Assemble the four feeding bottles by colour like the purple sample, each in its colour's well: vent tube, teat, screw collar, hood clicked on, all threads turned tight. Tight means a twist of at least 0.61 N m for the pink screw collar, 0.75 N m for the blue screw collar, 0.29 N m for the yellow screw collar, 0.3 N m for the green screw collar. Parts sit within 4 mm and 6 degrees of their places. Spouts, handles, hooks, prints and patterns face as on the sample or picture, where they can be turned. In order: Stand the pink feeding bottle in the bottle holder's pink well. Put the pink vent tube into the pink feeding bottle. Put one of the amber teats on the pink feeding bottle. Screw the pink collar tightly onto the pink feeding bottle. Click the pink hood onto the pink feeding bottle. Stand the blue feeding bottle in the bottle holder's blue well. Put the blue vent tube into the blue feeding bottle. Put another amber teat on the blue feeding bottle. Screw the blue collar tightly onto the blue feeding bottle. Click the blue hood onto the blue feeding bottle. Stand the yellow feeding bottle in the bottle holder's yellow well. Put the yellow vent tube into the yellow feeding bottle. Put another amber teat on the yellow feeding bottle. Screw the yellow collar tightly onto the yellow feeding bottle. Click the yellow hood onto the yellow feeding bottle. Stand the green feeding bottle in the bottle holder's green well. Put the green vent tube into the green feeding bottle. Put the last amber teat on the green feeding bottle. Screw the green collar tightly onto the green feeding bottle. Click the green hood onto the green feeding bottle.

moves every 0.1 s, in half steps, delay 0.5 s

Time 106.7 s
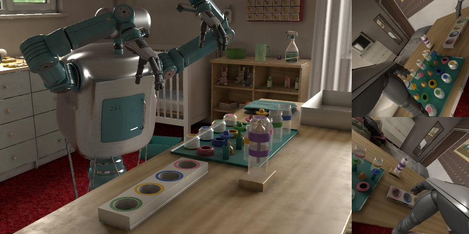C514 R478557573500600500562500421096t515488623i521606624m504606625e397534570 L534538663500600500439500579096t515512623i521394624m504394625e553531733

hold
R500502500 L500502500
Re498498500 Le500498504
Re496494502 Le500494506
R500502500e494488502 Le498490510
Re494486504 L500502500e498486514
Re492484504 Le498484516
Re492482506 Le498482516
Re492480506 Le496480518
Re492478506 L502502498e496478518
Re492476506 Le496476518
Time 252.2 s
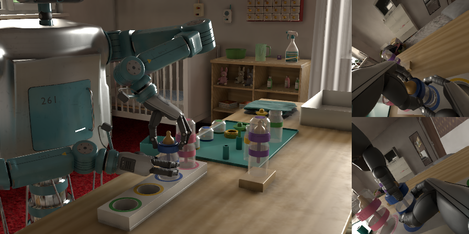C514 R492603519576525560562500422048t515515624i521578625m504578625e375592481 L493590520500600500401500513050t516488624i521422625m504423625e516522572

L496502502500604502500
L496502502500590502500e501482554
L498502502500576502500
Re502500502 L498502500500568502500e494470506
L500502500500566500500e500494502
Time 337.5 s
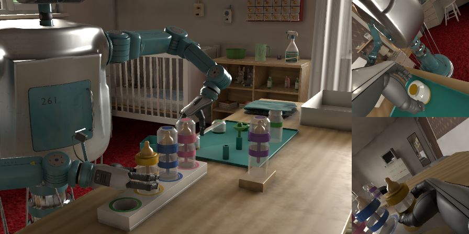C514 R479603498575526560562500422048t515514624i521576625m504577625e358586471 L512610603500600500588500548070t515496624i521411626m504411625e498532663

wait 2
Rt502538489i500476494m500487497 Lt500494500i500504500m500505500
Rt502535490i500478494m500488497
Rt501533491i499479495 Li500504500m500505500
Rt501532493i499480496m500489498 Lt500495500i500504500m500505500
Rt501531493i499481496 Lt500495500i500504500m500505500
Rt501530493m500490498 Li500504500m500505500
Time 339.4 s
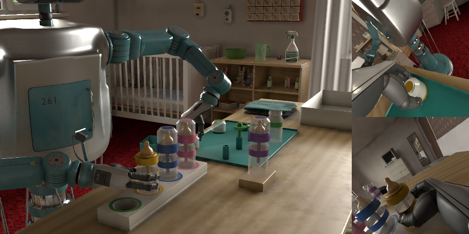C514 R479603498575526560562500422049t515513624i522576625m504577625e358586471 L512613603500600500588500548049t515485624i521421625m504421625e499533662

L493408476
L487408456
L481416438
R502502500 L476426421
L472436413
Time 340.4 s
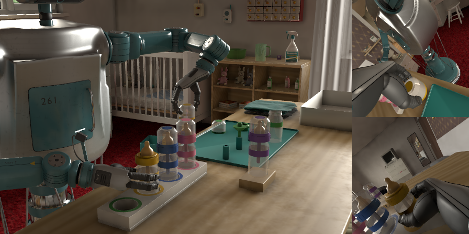C514 R479603498575526560562500422049t515513624i522576625m504577625e358586471 L507581588500600500588500548046t516484624i521422625m504423625e500531661

L470470399
L468470399
L468470399
L468470397e518476392
L468472397
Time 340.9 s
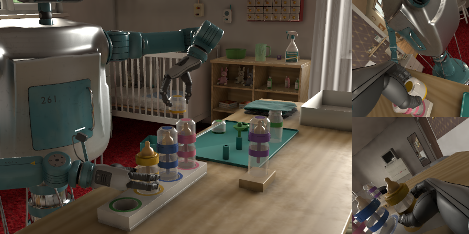C514 R480603498575526560562500422049t515513624i522576625m504577625e359586472 L499569562500600500588500548046t516484624i521422625m504423625e515531642

L468476397
R500500502 L468482397
L468496397
L468512397e480490402
L472534409e478502413
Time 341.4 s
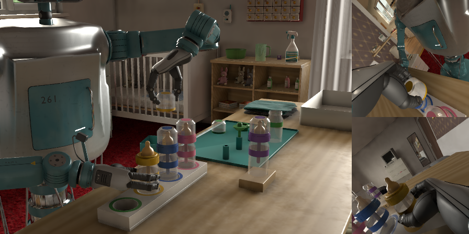C514 R480603498575526560562500422049t515513624i522576625m504577625e359586472 L491561535500600501588500548046t516484624i521422625m504423625e524526614

L478558429t500474494m501510498
L487570456
L494566480
L500550496
L500532502
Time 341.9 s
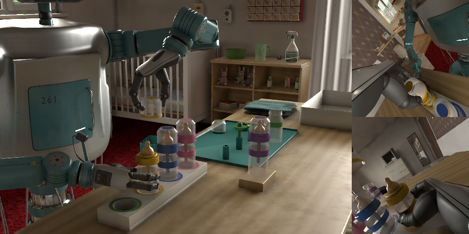C514 R480603498575526560562500422049t515513624i522576625m504577625e359586472 L482560507500600501588500548046t516484624i521422625m504423625e522523586

L502518502
L500508500
hold
L500500500t503473494
hold
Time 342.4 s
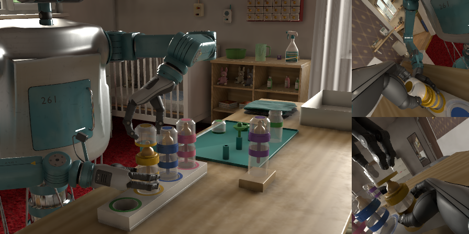C514 R480603499575526560562500422049t515513624i522576625m504577625e359586472 L479575499500600500588500548047t514484624i521422625m504422625e519530576

hold
hold
L502512502t504461488i499526494m500515496
L504524502t505455484i499530492m500517495
L504528502t505453482i499532491m500519494
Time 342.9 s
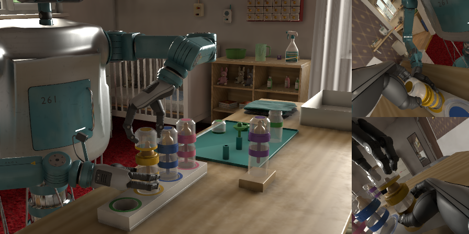C514 R480603498575526560562500422049t515513624i522576625m504577625e359586471 L479577499500600500588500548048t514485624i521421625m504422626e519531577

L502524500e500504500
L500520500
L500518500
L500522500
L502528500
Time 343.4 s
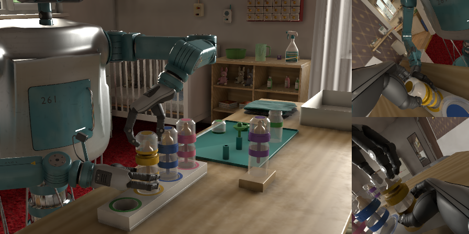C514 R480603499575526560562500422049t515513624i522576625m504577625e359586472 L480580499500600500588500548048t515485624i521421625m504422625e519532577

L502532500
L502536502
L502540502
L502540500
L502542500
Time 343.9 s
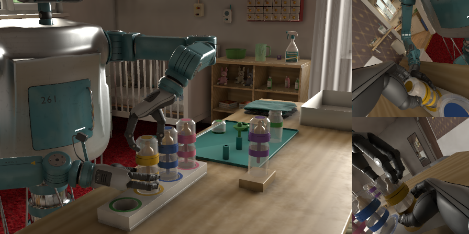C514 R480603498575526560562500422049t515513624i522576625m504577625e359586472 L480582499500600499588501548047t516485624i520422625m503423625e519533577

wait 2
L504536502
L504530502
L504522502
L502514502
L502506500
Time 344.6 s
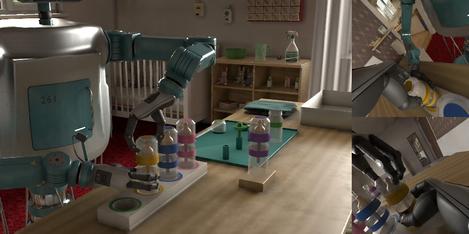C514 R480603499575526560562500422049t515513624i522577625m504577626e359586472 L479583499500600498588501548047t516486624i520423625m503424624e519534577

L502500500
L502496500
L502492500
hold
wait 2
Rt501522496i499486497m500492498 L500500500t503463490i500524495m501513497
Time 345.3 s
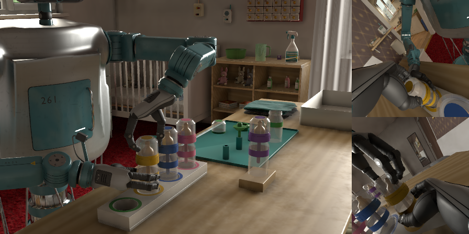C514 R480603499575526561563500422049t515513624i522577625m504577625e359586471 L480582499500600500588501548047t516486624i520422625m503424624e519534577

Rt500507500i499495500m500497500 L500502500t501487498i500508499m500505499
Rt500499500i500501500m500501500 Lt500501500i500499500m500499500
Rt500499500i500501500m500502500 L502498500t500501500
Rt500499500i500502500m500502500 L500486500t500501500i500498500m500498500
R498500498t500498500i500502500m500502500 L500468502t500501500i500498500m500498500
R488498490t500496500i500505500m500505500 L504446506t500505500i500495500m500495500e502466504
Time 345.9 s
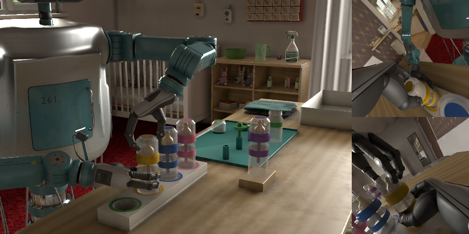C514 R480603499575525561563500422049t516513624i522577625m504577625e359586471 L480582499500600500588501548048t516485624i521422625m503423625e519534577

R474496479t500492500i500510500m500510500 L512432512500498500500t500507500i500492500m501492500
R457494465i500510500m500510500 L533436535502490500500t499504500i500495500m501495500
R443492453t499496500 L555448559502484500500t499501500i500499500
R437494441 L568470576500476500500t499498500
R439496435i499501500 L572490580500472500500e518494606
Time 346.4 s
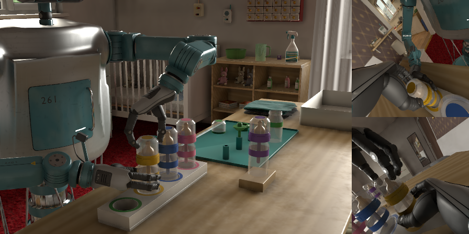C514 R480603498575526560562500422055t516510624i522579626m504579626e358586472 L480579500500600500588500548054t516489624i521419625m503421625e519532577

R442496431 L576506580500470500500e510498606
R444498427 L576512582502470500500
R448500425 L576516582502470500500
R452500427 L576516580500470500500
R459500441 L574516580500470500500
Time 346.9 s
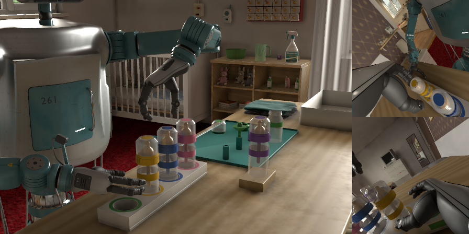C514 R468602488575526560562500422073t515503624i522590626m504590626e346581468 L490564511500600500582500557064t515493624i521414625m504414625e523526591

R471500457 L574514582502470500500
R485500478 L576514582502470500500
L576516582500468500500
R500500500 L576516582500468498500
L576514580502470498500
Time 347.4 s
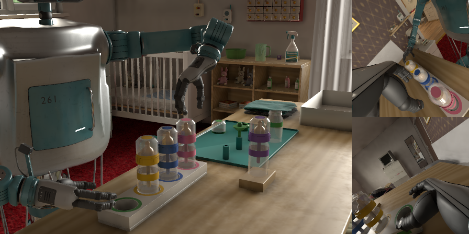C514 R453601469575526561563500422073t515503624i521591626m504590626e333573467 L511567532500600500563500578063t515492624i521414625m504414625e523528619

L576514580502470500500
L576516580500470500500
L574516582500470500500
L574514582500470500500
L574514580502470500500
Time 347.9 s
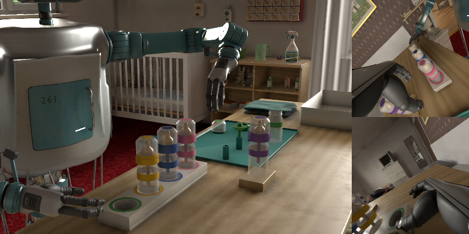C514 R449601463575526561563500422073t515503624i521591626m504590626e330571467 L531571554500600499538501593063t515492624i521414625m504414625e516531641

L576516580502470498500
L576516582500470498500
L576516582500468498500
L574516580502468500500
L574516580502470500500
